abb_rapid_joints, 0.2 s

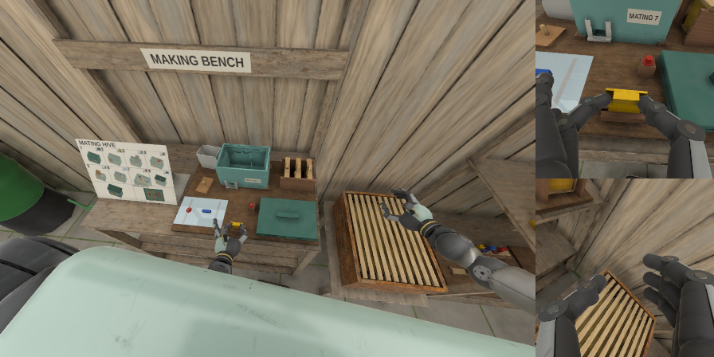R joints 11 80 -58 106 16 -4 115, 551 -391 188, 83 30 -46, 55 -57 61, 43, tips 0 -31 145, 23 30 146, 0 30 146, -23 30 146. L joints -19 37 -64 114 69 -20 107, 359 199 87, 88 10 -47, 11 -99 0, 30, tips 0 24 145, 23 -85 142, 0 -24 147, -23 -85 142. Torso joints 927. Base. Head 12 54. Camera 124 13 804, 57 12 -81, 20 -98 0
T_ROB_R: MoveAbsJ [11.1,80.3,-57.9,105.6,15.8,-3.7,114.7], vmax, fine, tool0;
T_ROB_R: g_MoveTo 43.2;
T_ROB_R: Set_thumb [0.0,-31.4,145.2];
T_ROB_R: Set_index [23.0,29.6,146.3];
T_ROB_R: Set_middle [0.0,29.6,146.3];
T_ROB_R: Set_ring [-23.0,29.6,146.3];
T_ROB_L: MoveAbsJ [-18.7,36.7,-64.0,113.7,69.1,-20.5,106.9], vmax, fine, tool0;
T_ROB_L: g_MoveTo 29.9;
T_ROB_L: Set_thumb [0.0,23.8,144.8];
T_ROB_L: Set_index [23.0,-85.0,141.9];
T_ROB_L: Set_middle [0.0,-23.8,147.5];
T_ROB_L: Set_ring [-23.0,-85.0,141.9];
Set_torso [927.2];
Set_base [0.0,0.0,0.0];
Set_head [11.6,54.2];

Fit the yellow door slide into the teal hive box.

T_ROB_R: g_MoveTo 43.9;
T_ROB_R: Set_thumb [0.0,-32.1,145.1];
T_ROB_R: Set_index [23.0,29.9,146.2];
T_ROB_R: Set_middle [0.0,29.9,146.2];
T_ROB_R: Set_ring [-23.0,29.9,146.2];
T_ROB_L: MoveAbsJ [-18.7,38.1,-63.0,117.8,69.4,-22.3,104.3], vmax, fine, tool0;
T_ROB_L: g_MoveTo 15.0;
T_ROB_L: Set_thumb [0.0,-5.3,130.5];
T_ROB_L: Set_index [23.0,-81.1,143.9];
T_ROB_L: Set_middle [0.0,22.4,119.5];
T_ROB_L: Set_ring [-23.0,-81.1,143.9];
